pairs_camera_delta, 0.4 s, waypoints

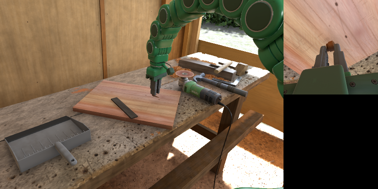R 64 -16 997, -4 88 46, 68 -31 66, 16. Camera 523, 4 -89 -46

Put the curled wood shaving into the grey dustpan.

position x=+1 y=-22 z=-11 rotation rx=-0.1 ry=+0.0 rz=-0.1 grip=-16
